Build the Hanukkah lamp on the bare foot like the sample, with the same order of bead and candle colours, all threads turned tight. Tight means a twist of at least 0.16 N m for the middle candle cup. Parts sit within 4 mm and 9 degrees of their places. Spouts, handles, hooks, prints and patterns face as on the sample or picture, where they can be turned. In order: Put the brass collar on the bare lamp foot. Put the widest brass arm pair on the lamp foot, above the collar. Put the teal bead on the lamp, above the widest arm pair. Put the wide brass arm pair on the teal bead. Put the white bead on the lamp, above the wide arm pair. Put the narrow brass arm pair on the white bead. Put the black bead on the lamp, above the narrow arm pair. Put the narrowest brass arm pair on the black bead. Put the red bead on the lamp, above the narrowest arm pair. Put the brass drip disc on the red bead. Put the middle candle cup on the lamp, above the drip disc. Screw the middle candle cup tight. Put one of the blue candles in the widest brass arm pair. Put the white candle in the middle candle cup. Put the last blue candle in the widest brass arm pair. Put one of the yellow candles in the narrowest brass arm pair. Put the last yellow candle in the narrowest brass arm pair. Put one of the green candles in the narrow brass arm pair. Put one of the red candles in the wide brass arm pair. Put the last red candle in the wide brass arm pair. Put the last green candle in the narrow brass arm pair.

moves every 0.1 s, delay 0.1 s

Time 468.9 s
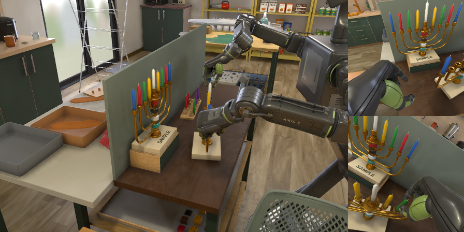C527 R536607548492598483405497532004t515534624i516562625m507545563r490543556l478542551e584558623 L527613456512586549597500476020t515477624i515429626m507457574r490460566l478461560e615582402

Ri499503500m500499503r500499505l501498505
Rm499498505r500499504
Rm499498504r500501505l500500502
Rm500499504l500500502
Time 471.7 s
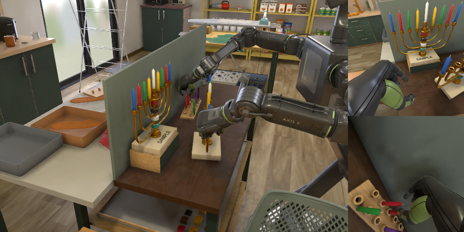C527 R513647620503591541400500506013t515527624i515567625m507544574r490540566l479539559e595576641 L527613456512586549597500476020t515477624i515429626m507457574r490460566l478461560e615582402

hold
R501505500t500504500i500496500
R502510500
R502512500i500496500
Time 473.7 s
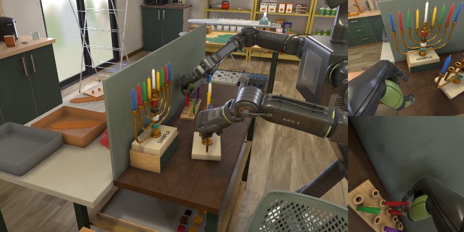C527 R513642619502591541400500507000t515535624i516557625m507544566r491540559l479539554e596574642 L527613456512586549597500476020t515477624i515429626m507457574r490460566l478461560e615582402

R505450489
R508451482
R510452476m500501498r500501499l500501499e498475493
R512455471
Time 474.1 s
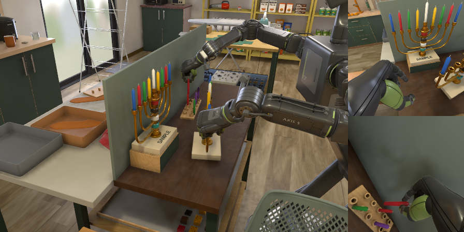C527 R516622612502591540400500506000t515535624i516557625m507544564r490541558l479540552e596564641 L527613456512586549597500476020t515477624i515429626m507457574r490460566l478461560e615582402

R513458467
R514462464r500501499l500501499
R514463463
R515463463
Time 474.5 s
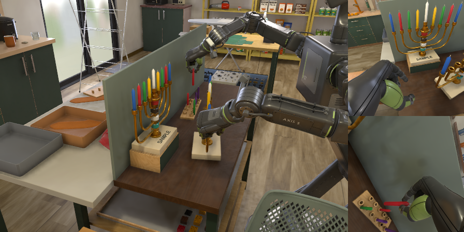C527 R521605596502591541400500506001t515535624i516557625m507545563r490542556l478542551e594555635 L527613456512586549597500476020t515477624i515429626m507457574r490460566l478461560e615582402

R515462463r499502499
R515463463
R515463463
R515464463
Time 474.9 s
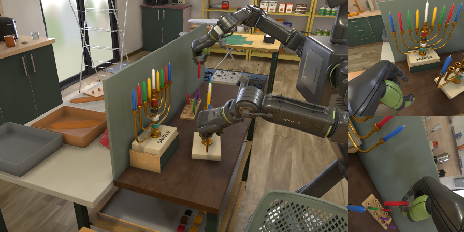C527 R527591582502591541400500506001t515535624i516557625m507545563r490543556l478542551e591548628 L527613456512586549597500476020t515477624i515429626m507457574r490460566l478461560e615582402

R515466462
R516478461
R516498461
R513521469
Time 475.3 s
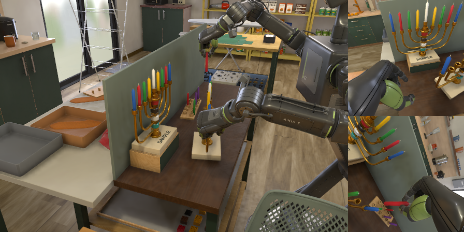C527 R534581562502591540400500506001t515535624i516557625m507545563r489543556l478542551e587539613 L527613456512586549597500476020t515477624i515429626m507457574r490460566l478461560e615582402

R508539483
R504543495
R502536501
R501521502
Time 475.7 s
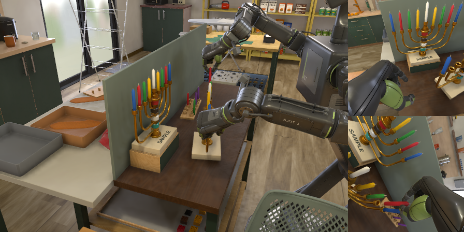C527 R535597557503591541400500506001t515535624i516557625m507545563r489543556l478542551e583546610 L527613456512586549597500476020t515477624i515429626m507457574r490460566l478461560e615582402

R502509501
hold
hold
hold
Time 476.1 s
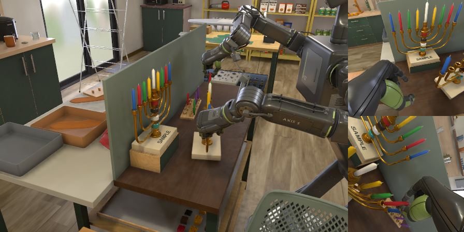C527 R536600557503591540400500506001t515535624i516557625m507545563r489543556l478542551e582547610 L527613456512586549597500476020t515477624i515429626m507457574r490460566l478461560e615582402

R501503502499500501500
R501508502498500502500
R501509502
R501506502
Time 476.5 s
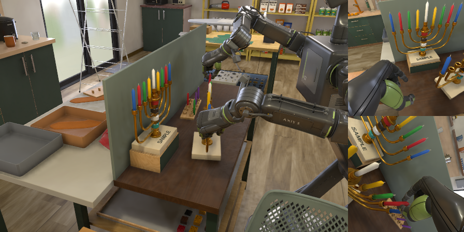C527 R535602558501592539400499506001t515535624i516557625m507545563r489543556l478542551e582548611 L527613456512586549597500476020t515477624i515429626m507457574r490460566l478461560e615582402

R501505501
R501506501
hold
hold
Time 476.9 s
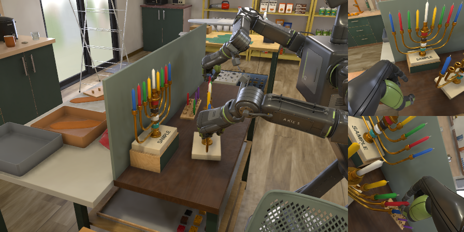C527 R535605558501592539400499506000t515535624i516557625m507545563r489543556l478542551e581549611 L527613456512586549597500476020t515477624i515429626m507457574r490460566l478461560e615582402

hold
R502503501t503513496i502488496
R502506501
R502508501i502487495
R502508501
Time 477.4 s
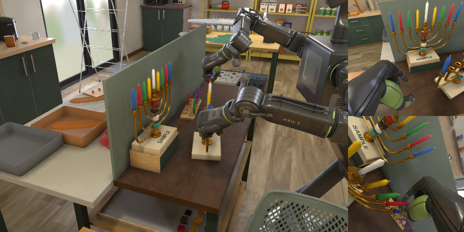C527 R535606558501592539400498507000t515536624i517557625m507545563r489543556l478542551e581550611 L527613456512586549597500476020t515477624i515429626m507457574r490460566l478461560e615582402

hold
hold
R502502501
R501500501
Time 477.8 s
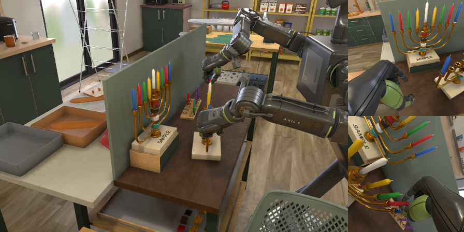C527 R536607557501592539400498507000t515536624i517556625m507545563r489543556l478542551e581551611 L527613456512586549597500476020t515477624i515429626m507457574r490460566l478461560e615582402

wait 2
R502500501
hold
Rt502510497i501491497
Rt500503499i500497499
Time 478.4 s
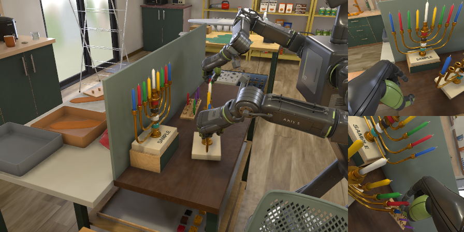C527 R536607557501592539400498506001t515535624i516557625m507545563r489543556l478542551e581550611 L527613456512586549597500476020t515477624i515429626m507457574r490460566l478461560e615582402

Rt500499500i500501500
Rt500497500i500503500
Rt501495500i500505500
Rt500492500i499508500m500499505r500498504l500498504
Rt500495500m500499504r500499503l500499503
Rm499499507r500498506l501498505
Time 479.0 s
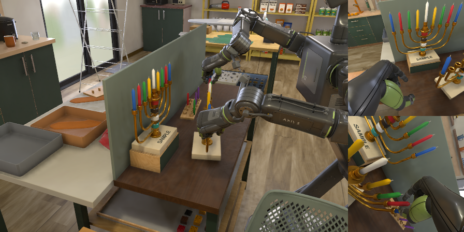C527 R536607557501592539400499506011t515528624i516564625m507544566r490542558l478541553e581551611 L527613456512586549597500476020t515477624i515429626m507457574r490460566l478461560e615582402

Rm499500504r500499504l501500503
Rm500501504r500500504l500500503
R501497501m500500502r500500502l500500502
R501489501m500500502r500500502
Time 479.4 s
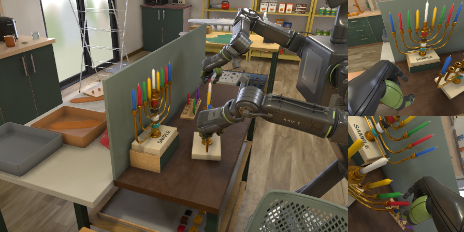C527 R536607557501592539400499506013t515527624i515567625m506544571r490541563l478540557e581550611 L527613456512586549597500476020t515477624i515429626m507457574r490460566l478461560e615582402

R501480503m500500502r500500502l501500501
R502479510498504502500m500500502r500500502l501500501
R503486519495509503500m500500502
R505500530493512504500r500499501l500499501e510501524
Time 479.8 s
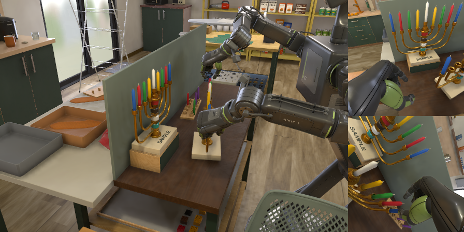C527 R536601559501593538400498509013t515527624i515567625m506544573r490541565l479540558e583548612 L527613456512586549597500476020t515477624i515429626m507457574r490460566l478461560e615582402

R505512540493514505500
R505520546492515505500
R505523547492515505500
R503525547492515505500
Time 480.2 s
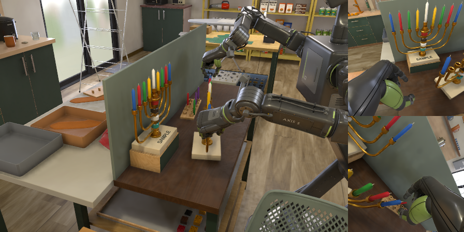C527 R537606576501597525405493532013t515527624i515567625m506544574r490540566l478539559e590553630 L527613456512586549597500476020t515477624i515429626m507457574r490460566l478461560e615582402

R500524545492515505500
R496525544492516505500
R493524544492515505500
R489524543492515505500
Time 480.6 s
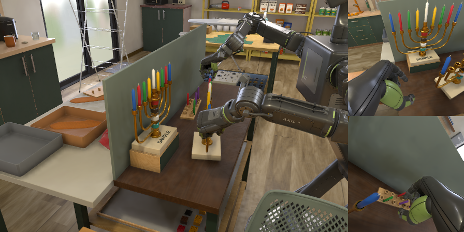C527 R537616593499599515414491551013t515527624i515567625m506544574r490540566l478539559e596560640 L527613456512586549597500476020t515477624i515429626m507457574r490460566l478461560e615582402

R485525542492515505500
R481525540493515506500
R479525539492516506500
R477525538492515506500
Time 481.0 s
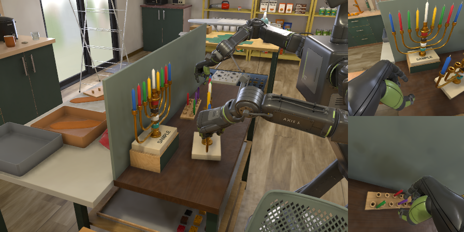C527 R530627611494600504429493570013t515527624i515567625m506544574r490540566l478539559e603568648 L527613456512586549597500476020t515477624i515429626m507457574r490460566l478461560e615582402

R476525536492515506500
R477526534492515505500
R480526529493514505500e493510495
R488525518495510504500e493509495
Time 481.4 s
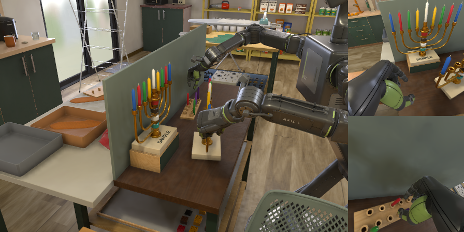C527 R518640628485599493449499586013t515527624i515567625m506544574r490540566l478539559e602576648 L527613456512586549597500476020t515477624i515429626m507457574r490460566l478461560e615582402

R496521507498505503500e495509497
R500511501e497506497
R501502500e499502499
R501499499500500500500e499501499
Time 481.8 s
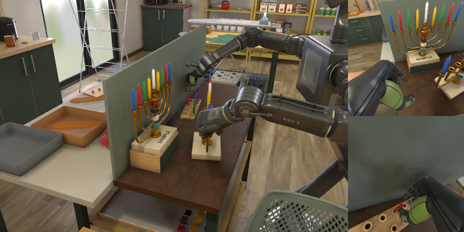C527 R515647631481598491455500590013t515527624i515567625m506544574r490540566l478539559e601578647 L527613456512586549597500476020t515477624i515429626m507457574r490460566l478461560e615582402

hold
R501500500t500504500i500495500
R502505501
R502510500i500495500
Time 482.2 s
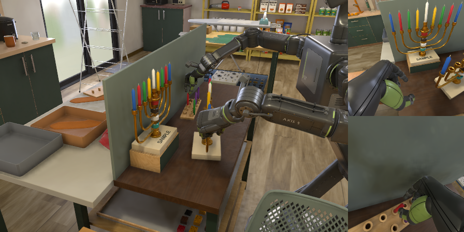C527 R515648631481598491455500590010t515529624i515564626m506544574r490540566l478539559e601578647 L527613456512586549597500476020t515477624i515429626m507457574r490460566l478461560e615582402

R501511500t500503500i500495500
R501509501t500503500i500495500
R501505501t500503500i501495500
R501501500t500503500i501494500
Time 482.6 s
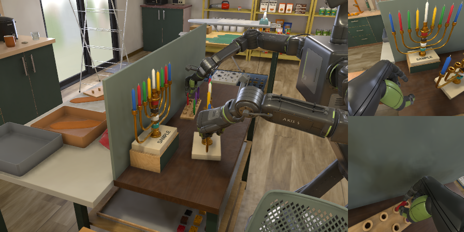C527 R516653631481598491456500590003t515533624i516558626m506544574r490540566l478539559e601580647 L527613456512586549597500476020t515477624i515429626m507457574r490460566l478461560e615582402

Rt500499500i500498500
Rt500504499i500495498m500500499r500500499
Rt501509497i501492496m500500497r500500497l501501498
Rt501511496i502491496l501501497
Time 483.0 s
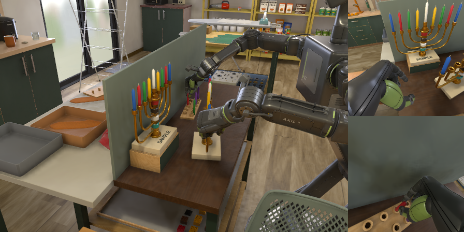C527 R516653631481598491455500590002t515533624i516556625m506544574r490540566l478539559e601581647 L527613456512586549597500476020t515477624i515429626m507457574r490460566l478461560e615582402

Rt501511497m500500497r500500497
Ri502490497m500500497r500500497l501500498
R501497500i501490497m500500497r500500497l501500498
R501489500m500500497r500500497l500500498
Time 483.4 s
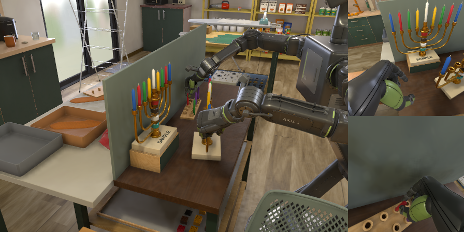C527 R515653631481598491455500590000t515535624i517556625m506544569r490540562l479540556e601581647 L527613456512586549597500476020t515477624i515429626m507457574r490460566l478461560e615582402

R501480499
R500473490500498500500m500500497r500501497l500501498
R499470479500495500500
R497471466500493500500m500500497r500501498l500501498
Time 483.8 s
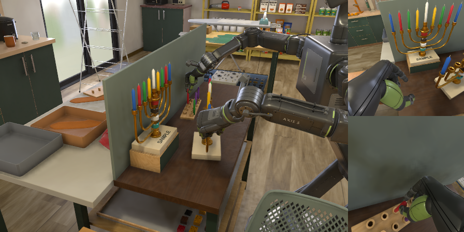C527 R515644628481598491454500589000t515534624i516556625m507544566r490541558l478540553e601578647 L527613456512586549597500476020t515477624i515429626m507457574r490460566l478461560e615582402

R495473457500491500500
R495475453499490500500
R495475453500490500500m500501498r500501499l500501499
R496477454500490500500
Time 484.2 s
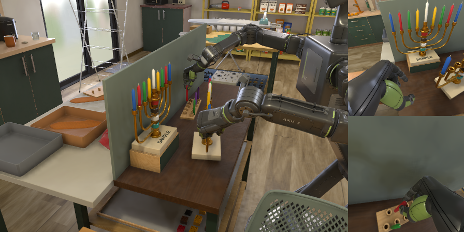C527 R513632607483598488441500580001t515534624i516556625m507545563r490541557l478541552e595572641 L527613456512586549597500476020t515477624i515429626m507457574r490460566l478461560e615582402

R496476454500489500500
R496477453499489499500t502510497r500501499e483487478
R496477454499490500500e484486477
R498477453500490500500
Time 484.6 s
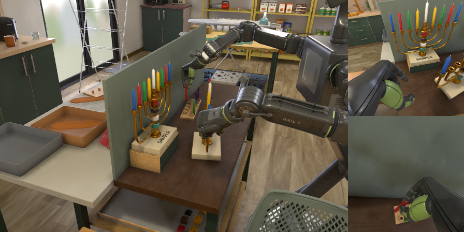C527 R511623588486598485430500571001t515534624i516556625m507545562r490542556l478542551e589568635 L527613456512586549597500476020t515477624i515429626m507457574r490460566l478461560e615582402

R500477453500490500500
R502478454500490500500
R504478453499489500500
R506479454499489500500
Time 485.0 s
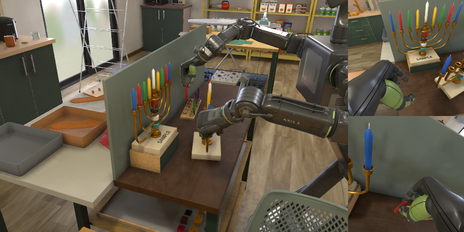C527 R511614567488598484420500560001t515534624i516556625m507545562r490543556l478542551e583563624 L527613456512586549597500476020t515477624i515429626m507457574r490460566l478461560e615582402

R509479453499490500500
R511479453500490501500
R513480453500490501500
R515482454500490500500
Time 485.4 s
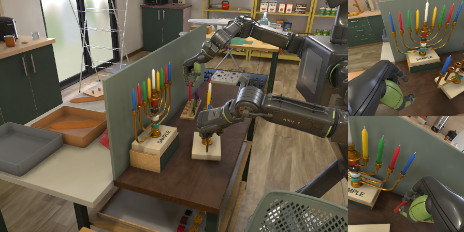C527 R514605546490598482411500546001t515534624i516556625m507545562r490543556l478542551e579559613 L527613456512586549597500476020t515477624i515429626m507457574r490460566l478461560e615582402

R516482454499489500500
R517482454499489500500
R517482455500490500500
R517483454500490500500
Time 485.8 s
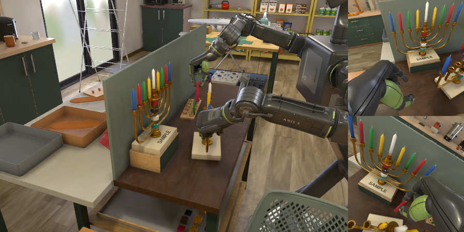C527 R522597523494598480405500530001t515534624i516556625m507545562r490543556l478542551e576553598 L527613456512586549597500476020t515477624i515429626m507457574r490460566l478461560e615582402

R517485454499489500500
R517493454499487500500
R517501457500487500500
R512512472500490500500
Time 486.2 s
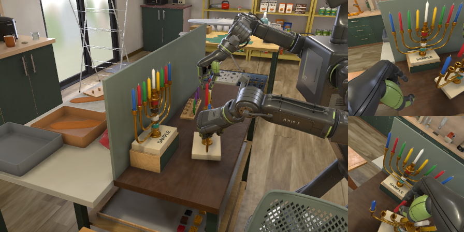C527 R528594505497598480401500515001t515534624i516556625m507545562r490543556l478542551e576552588 L527613456512586549597500476020t515477624i515429626m507457574r490460566l478461560e615582402

R506517489499493500500
R502513499
hold
hold
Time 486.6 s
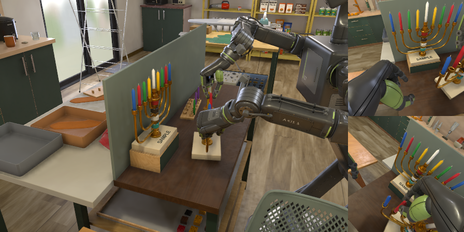C527 R530599500499598479400501506001t515534624i516556625m507545562r490543556l478542551e575555584 L527613456512586549597500476020t515477624i515429626m507457574r490460566l478461560e615582402

hold
hold
hold
R501499502
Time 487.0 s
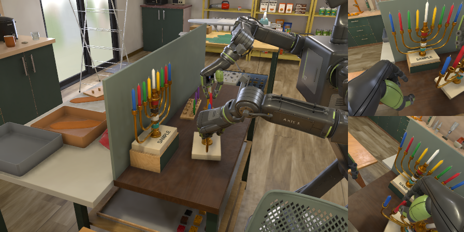C527 R530599499499598479400501506001t515534624i516556625m507545562r490543556l478542551e575555584 L527613456512586549597500476020t515477624i515429626m507457574r490460566l478461560e615582402

R501499503
hold
hold
hold
R501504501501500502500
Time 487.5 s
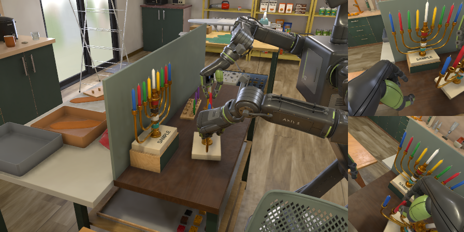C527 R530599500499598479400501507001t515534624i516556625m507545562r490543556l478542551e575555584 L527613456512586549597500476020t515477624i515429626m507457574r490460566l478461560e615582402

R501508501500500503500
R501509501
R500506502
R501505501
